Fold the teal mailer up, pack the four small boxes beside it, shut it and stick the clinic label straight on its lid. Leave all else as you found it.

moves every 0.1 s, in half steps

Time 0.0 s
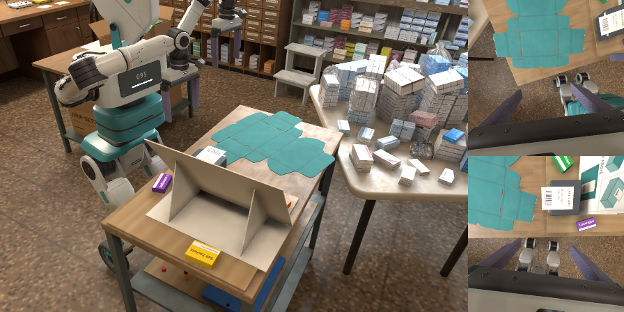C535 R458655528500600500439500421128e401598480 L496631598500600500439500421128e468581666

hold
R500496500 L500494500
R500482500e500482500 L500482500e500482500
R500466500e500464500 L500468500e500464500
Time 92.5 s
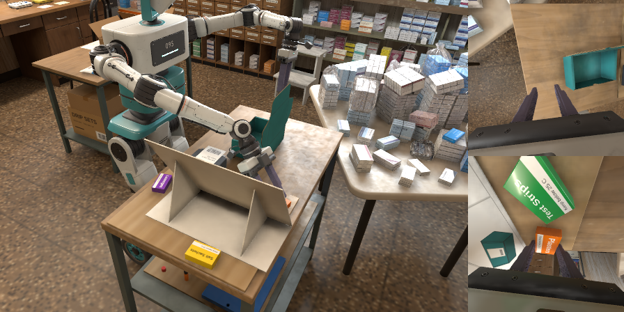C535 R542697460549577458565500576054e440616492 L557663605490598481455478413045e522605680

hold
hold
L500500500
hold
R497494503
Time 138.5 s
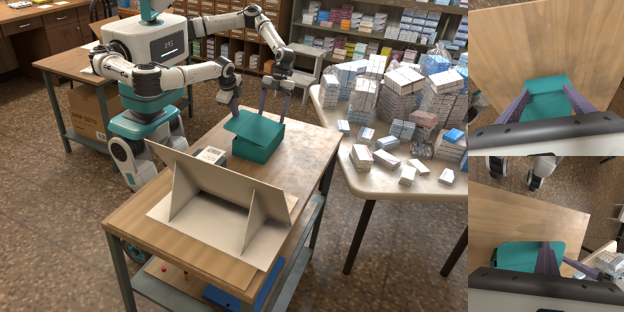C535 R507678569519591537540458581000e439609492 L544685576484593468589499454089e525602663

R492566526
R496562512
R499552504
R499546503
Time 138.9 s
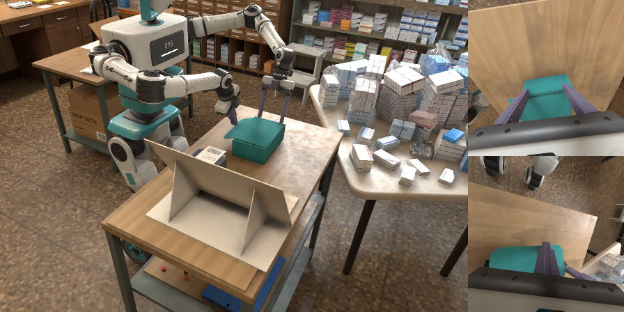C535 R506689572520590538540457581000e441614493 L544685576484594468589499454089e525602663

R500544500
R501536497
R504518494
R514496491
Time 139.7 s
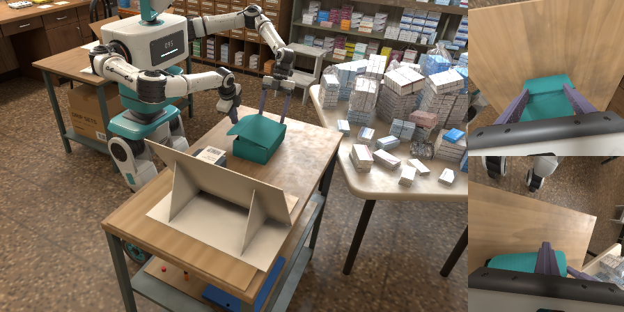C535 R507686571518591538540458581000e442614494 L545685576484593468589499454090e525602663

R536462483
R542476481
R548488479
R549496476
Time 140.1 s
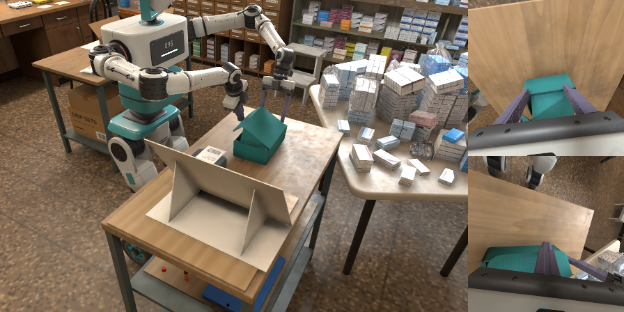C535 R514682568518591538540458581000e443613495 L545685576484593468589499455089e525602663

R544502480
R538506482
R526518489
R513530493
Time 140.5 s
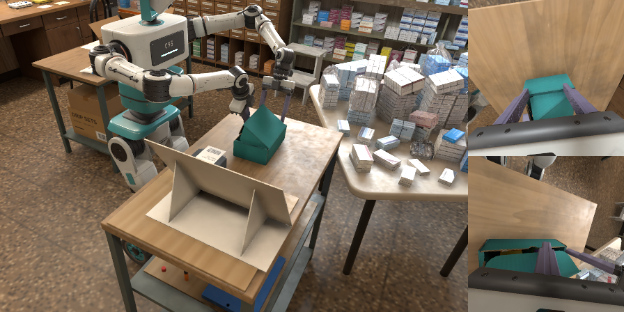C535 R519684565519591538540458581000e445615498 L545685576484593468589499455089e525602663

R507524495
R505520496
hold
hold
L500514511
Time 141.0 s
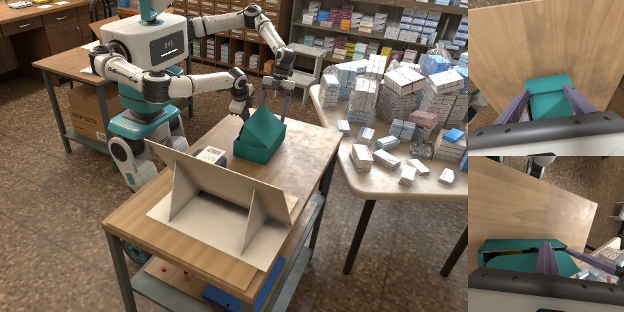C535 R519684565520590538540457581000e445616497 L545685576484593468589499455089e525602662

L503496516
R505518496 L508460523
L513418519500500500460
L505392496496500501460e488456508
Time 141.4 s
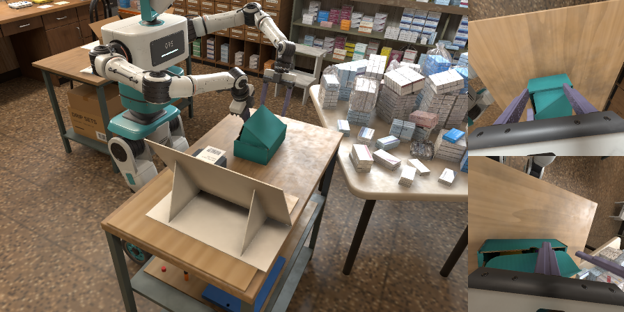C535 R520684565520590538540457581000e445616497 L546676580484594469589500454090e524598666

L496392465493498505460e490458489
L485446435489498506460e501484468
L482508419487498507460e509512459
L484546436491498505460e511524460
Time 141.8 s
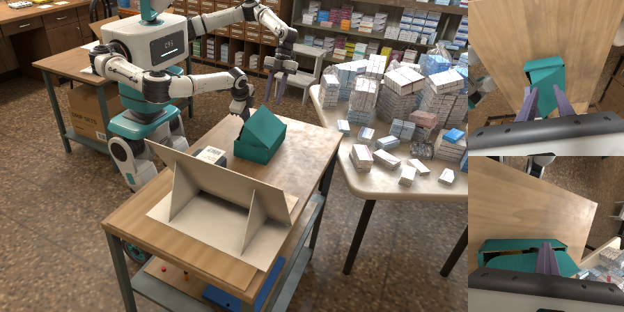C535 R520684565520590538540457581000e445616497 L543664568481591462589500455028e524594660

L489552462497498503472
L493544486
L493532498
L495524504
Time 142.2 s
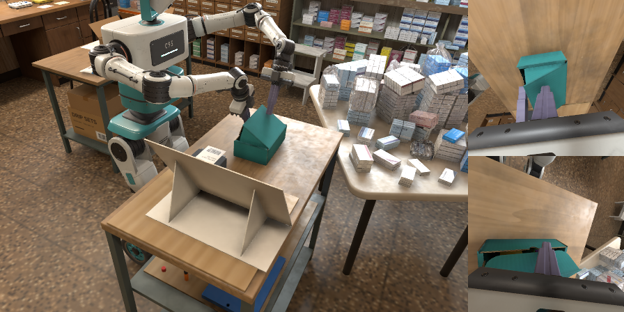C535 R520685565520590538540457581000e445616497 L540672563481590461590500456000e525598657

L493526505
L495526504
R499516496 L499518503
R497506497 L499514503
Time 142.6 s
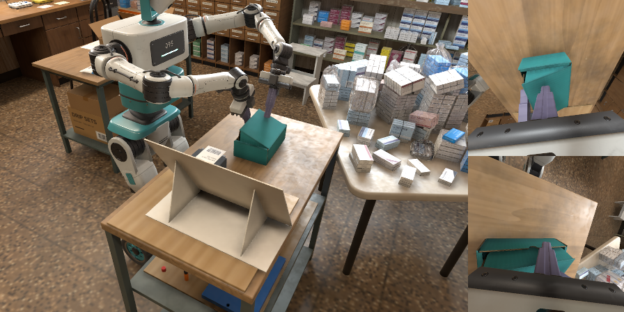C535 R520684565520590538540457581000e445615497 L539676564481590461590500456000e525600658

R495494498499498503500 L501512502
R484488503499498503500 L500512500
R465484508 L498514501
R445478500 L496514501
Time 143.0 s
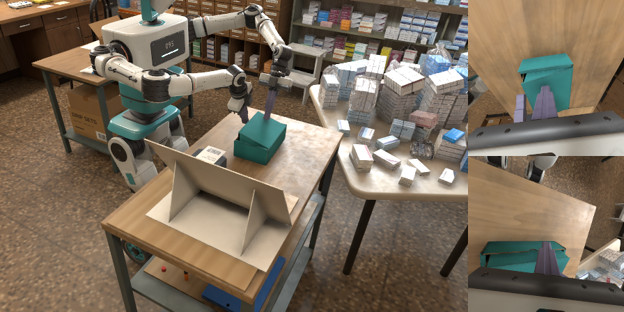C535 R514682566519591538540458582000e441613494 L538678564480590461590501456000e525600659

R436476493 L496518501
R457484492 L489522506
R486494496 L482522509
L486520507
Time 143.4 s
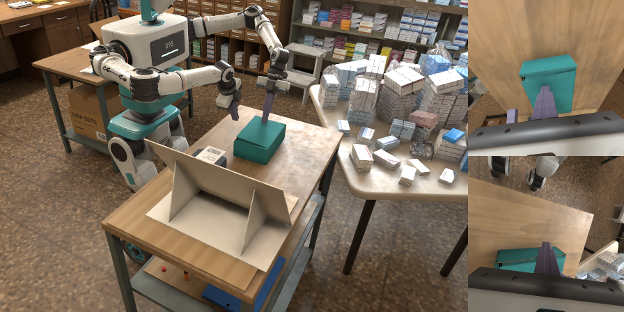C535 R507679565519591538540458581000e438611490 L536682565481590461590500456000e525601660

L495518504
L498514501
L498510501
hold
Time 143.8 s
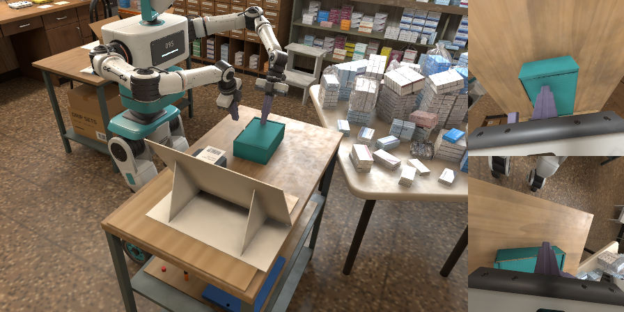C535 R507679565519591538540458581000e438611491 L535684565481590461590500456000e525602660

hold
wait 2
R498500501
hold
hold
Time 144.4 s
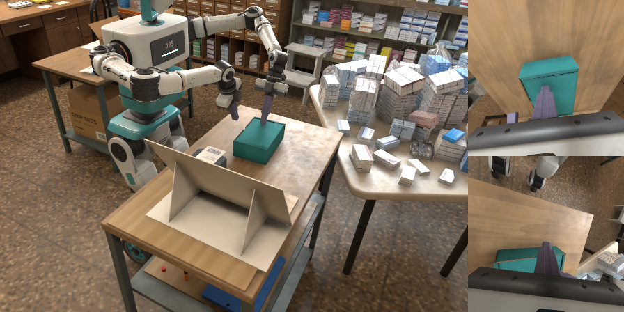C535 R507679565519591538540458581000e438611491 L535684565481590460590500456000e525602660

R500500500
hold
R502500499
R507500491
R514498478499500498500 L498502501
R525496457501500496500e491496493 L498490501
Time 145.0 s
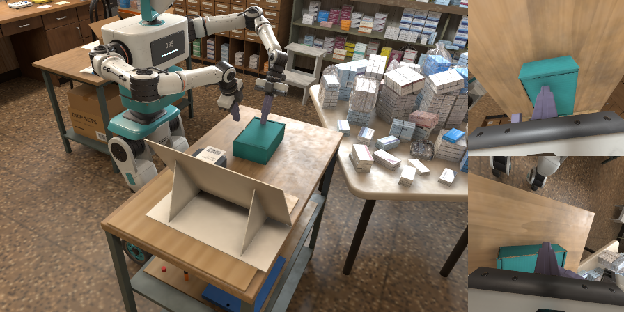C535 R509678562519591538539458582000e437611490 L535684565481590461590500456000e525602660

R538492440501500496500e491498493 L494478496499504498511
R550490421500502494500 L480472480489516487500
R558490407499502492500 L459478463477530478527
R560490400497502492500 L441482449470542470500e497492510
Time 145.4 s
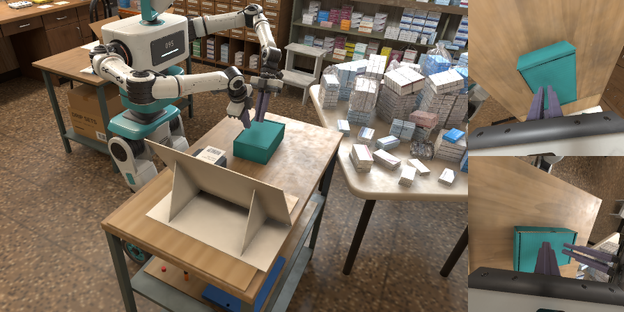C535 R520676544524589538538456581000e435612488 L529679560484587453581484443021e525600662

R561488402497500492500 L432486441466548463532
R553490416497500492500 L427488437463552462500
R544492431498502494500 L427488439463552462503
R531496455499502496500 L432490441466544459500
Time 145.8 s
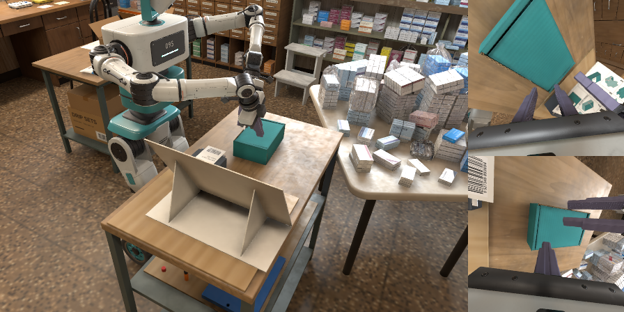C535 R531674526528589537536455581000e437614490 L513676546488576436544447428045e525601661

R518498472499500496500 L436490444470538458500
R508498487 L438490450475534458500
L441492453475532460500e508536474
R502500499 L445492454475530460500
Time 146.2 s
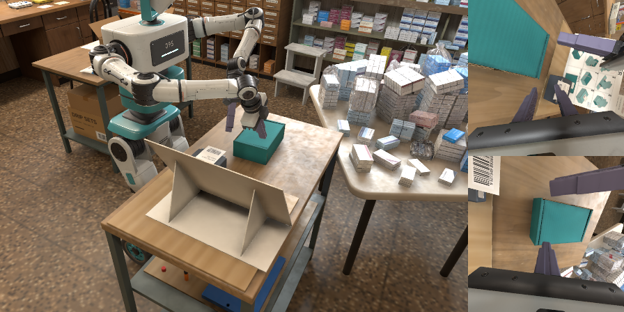C535 R533674524529589536535455582000e438614491 L499675535492566425506425434045e526602654

L452490453475528460500
L452490453476528462500
L463492467481520471500
L478494480489512481500
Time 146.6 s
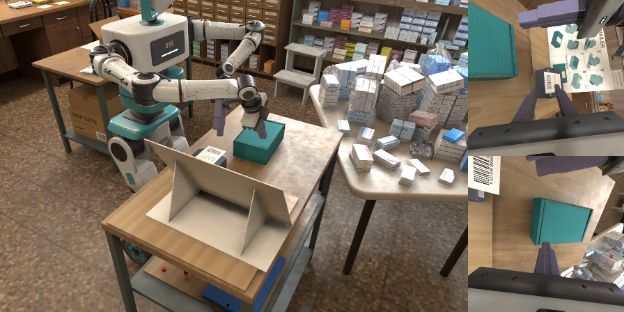C535 R533674524529589536536455582000e438614491 L490673527493555417475418448045e527614648

L491498493495506491500
L497500497
hold
hold
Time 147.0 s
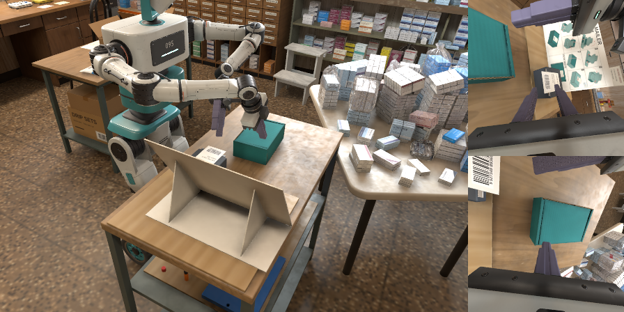C535 R533674524529589536536455582000e438614491 L489673526493554416473418449045e527616647

L500508494
L500516487
L498528475
L496534463499498498500
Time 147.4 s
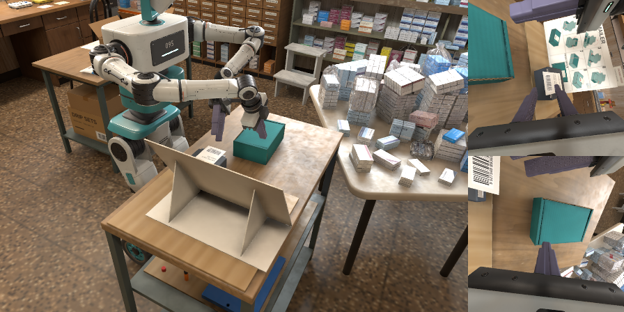C535 R533674524529589536536455582000e438614491 L489677522493554416473418449045e526619644

L496526453
L496514448e488510449
L496506459e493496462
L498504475
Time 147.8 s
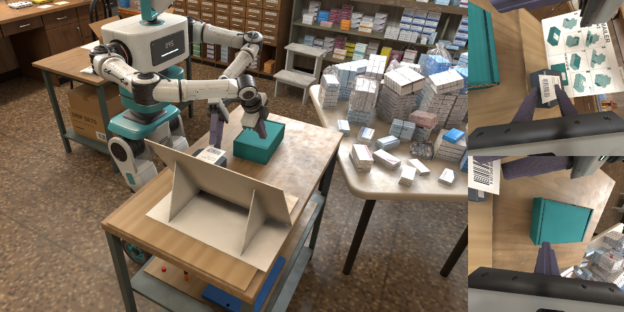C535 R533674524529589536536455582000e438614491 L488680513494554416472418449045e524622634

L500500489
hold
hold
L500502500500500500460
L500502500500500500460
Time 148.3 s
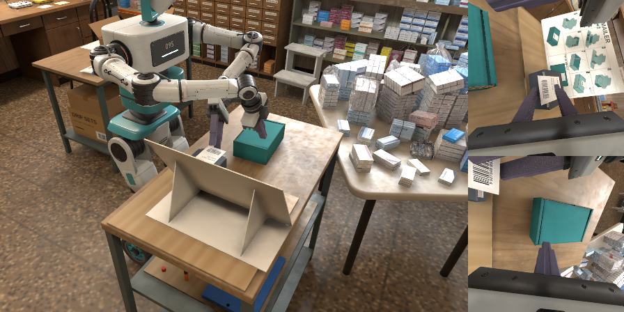C535 R533674524529589536536455582000e438614491 L488680512494554416473418449045e524622633

L500500500500500500460
hold
hold
L500500500500500500474
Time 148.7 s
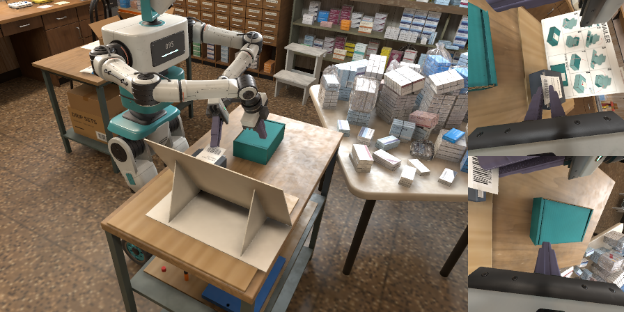C535 R533674524529589536536455582000e438614491 L488680512494554416473418449005e524622633

hold
hold
hold
hold
